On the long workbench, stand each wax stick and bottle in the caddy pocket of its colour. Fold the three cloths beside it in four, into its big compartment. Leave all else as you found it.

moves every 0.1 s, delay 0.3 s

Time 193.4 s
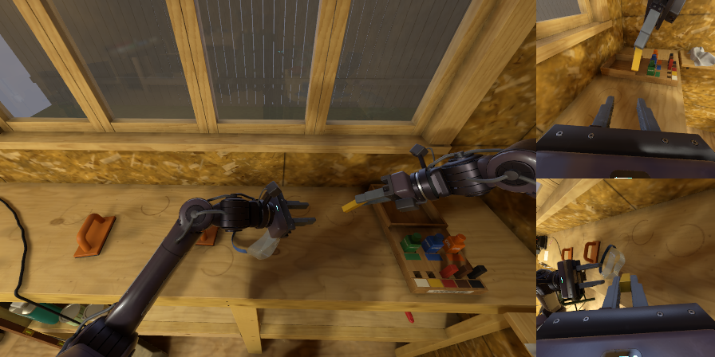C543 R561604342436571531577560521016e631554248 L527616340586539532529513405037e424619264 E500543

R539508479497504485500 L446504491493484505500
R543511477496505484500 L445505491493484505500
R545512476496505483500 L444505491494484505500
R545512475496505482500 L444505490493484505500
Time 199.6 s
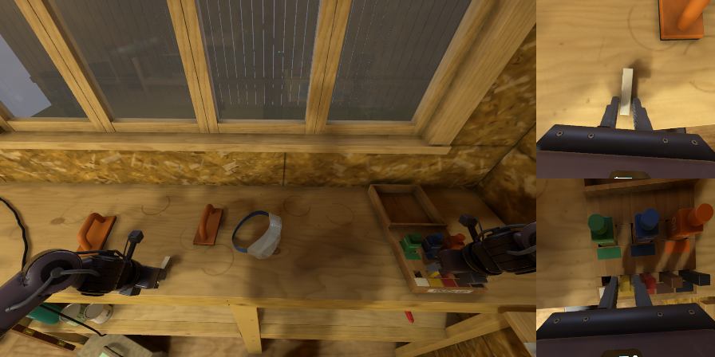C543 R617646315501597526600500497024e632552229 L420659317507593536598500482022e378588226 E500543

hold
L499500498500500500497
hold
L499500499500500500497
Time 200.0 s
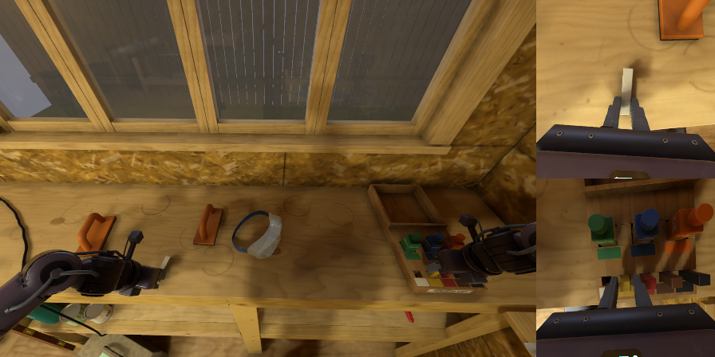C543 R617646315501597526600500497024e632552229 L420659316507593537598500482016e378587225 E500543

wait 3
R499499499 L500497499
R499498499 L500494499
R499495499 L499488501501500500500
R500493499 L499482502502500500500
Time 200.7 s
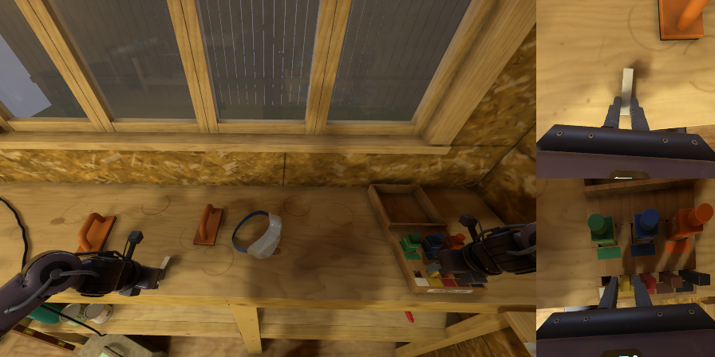C543 R617646315501597526600500497024e632552229 L420659316507593537598500482015e378587225 E500543

R500492499 L500475504503500499500
R499490499 L500469508505500499500
R499488499 L501464512507501499500
R499486499 L503461516509501498500
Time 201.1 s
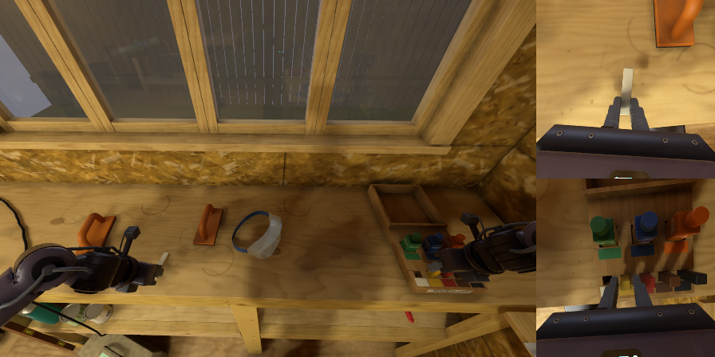C543 R617644315501597526600500497024e632551228 L420652317507592539598500482015e377586226 E500543

R499484499 L509463517510503497500
R499483499 L517468516510505497500
R497481500500499501500 L529476514509508496500e498498510
R495480501500499502500 L540484512509511496500
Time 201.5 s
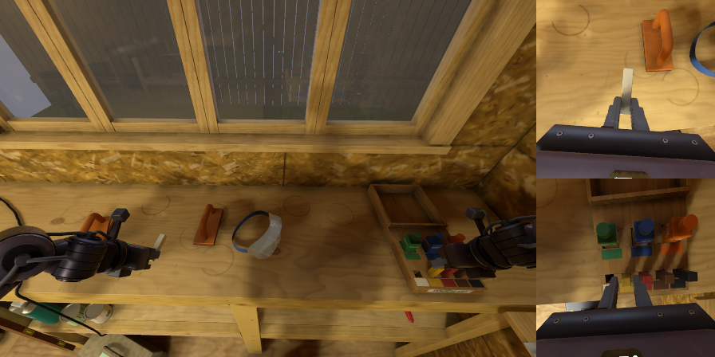C543 R617639315501597526600500497024e632551227 L422636324510586549598499480015e376584226 E500543

R491480504500499503500 L547489509509513496500
R487480506501499504500 L552492508508514495500
R480480509502498507500 L554494507508515494500
R473480513502497510500 L555494507508516494500
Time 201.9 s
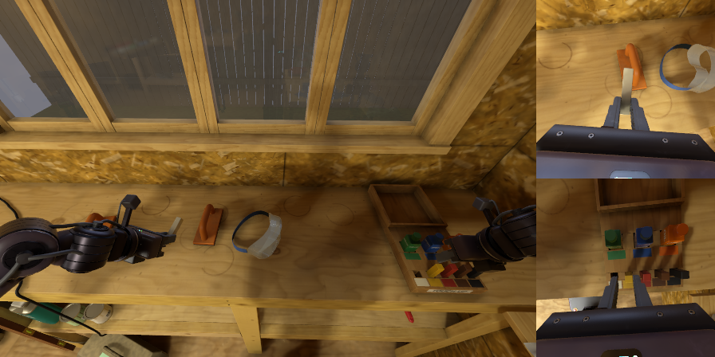C543 R616630316498596526600502498024e632551226 L436627330522578558594498467015e376584230 E500543

R467480516502496512500 L555494506508516495500
R463481518503496513503 L555494506508515495500
R462481519503496514500 L555494506508515495500
R463482518503495514504 L555494505508515495500
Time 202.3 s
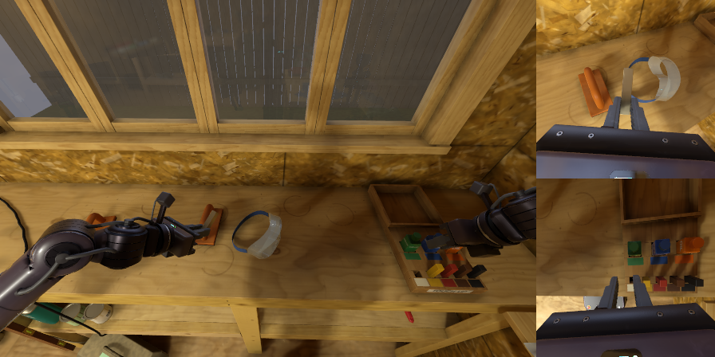C543 R606622321486595529599514502024e632551229 L460624334542569559584496446015e380592238 E500543

R465483517503496513500 L555494505508516495500
R467484516503496512500 L554494505508516495500
R469485514502496511500 L553494505508515494500
R472486513502497511500 L553494504508515494500
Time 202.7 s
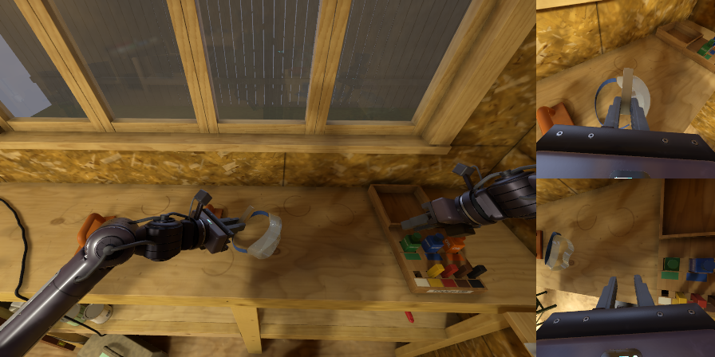C543 R589614329465588531593534510028e632552235 L485622337560558555569498427015e390604247 E500543

R475487511502498510503 L553494504508515495500
R477489509502497508500 L553494503507515495500
R479490509502497507500 L553494503507515495500
R482491508502498507500 L552494504508515495500
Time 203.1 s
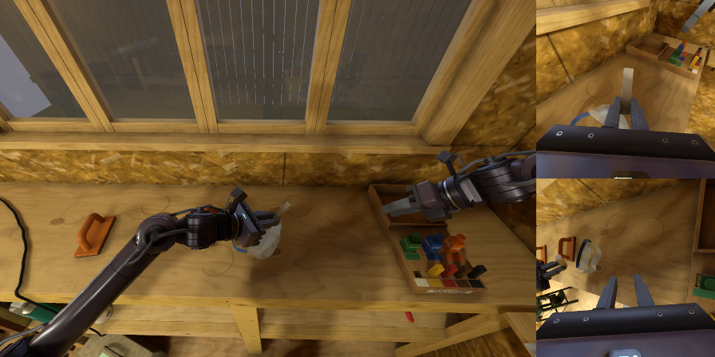C543 R577608336449580531586549515031e632553241 L509620340576547545550503413015e403612257 E500543

R484492506501499506500 L549494504508514495500
R486493504501499505500 L544494502507513496500
R489494503501499503503 L536496501505511497500
R491495502501499502500 L528497501504509497500
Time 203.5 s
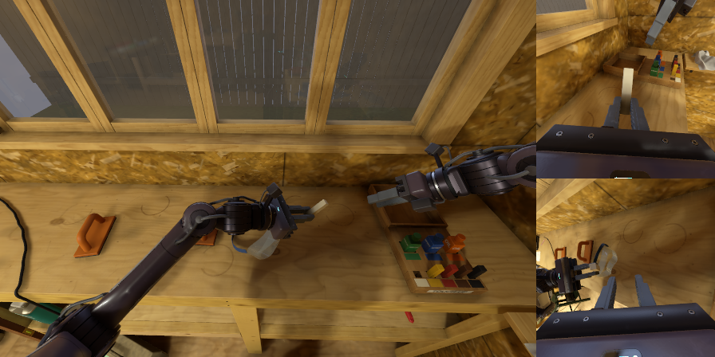C543 R568604340439573531579558520031e631554245 L533617342588536531529511405015e418615269 E500543

R493496501501499502500 L518497500503506498500
R495497500 L509498499502503499500
L503498499
hold
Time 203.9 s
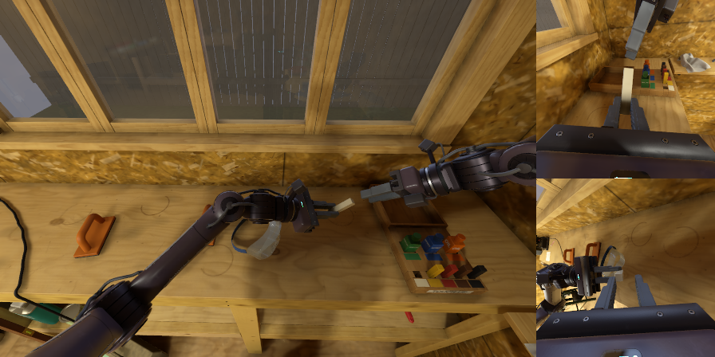C543 R564602342435569531576562521033e630554247 L549616343593530519514517403015e430612278 E500543

hold
R499499499
hold
hold
hold
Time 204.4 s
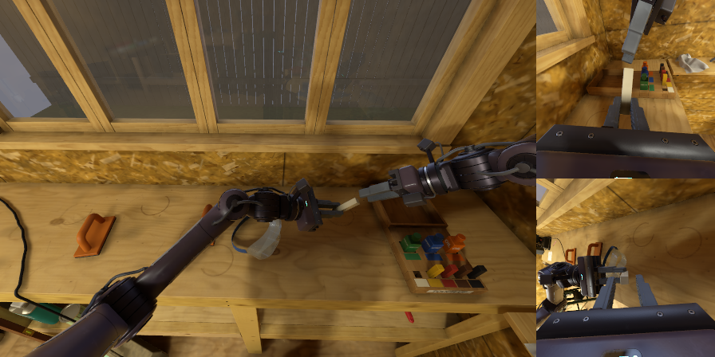C543 R563601343434569531575562522034e630555248 L551616343594530518513519403015e432612280 E500543

hold
hold
L498499498
hold
L498499499
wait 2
R497500499
R496502499
R493505498500500501500
R490508498
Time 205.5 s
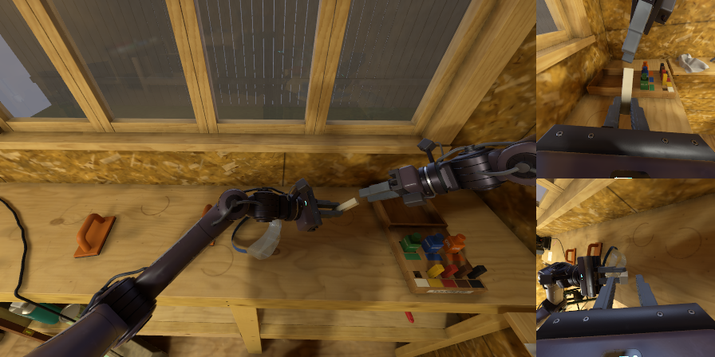C543 R563601343434569531575562522034e630555248 L550616343594530518513518403015e432612280 E500543

R488510499e499499506
R486511499
R487510499
R490509498
